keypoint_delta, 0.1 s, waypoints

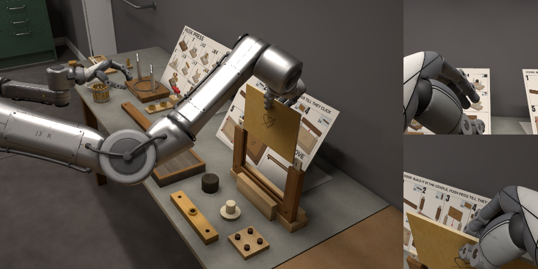R 182 457 878, -24 87 42, 79 -8 61, 0, tips 17 41 134, 24 58 135, 7 56 135, -11 53 131. L -278 575 1282, 84 54 -6, -44 60 -67, 24, tips 15 -30 134, 25 -71 135, 6 -71 135, -12 -72 132. Base. Camera 791, 0 53 85, 100 0 0

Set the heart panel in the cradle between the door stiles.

R501502500499500501499501501t501537481i496478489m500491495r500493496 L500500500498503497502498503t500500500m500500500r500500499 B499499500
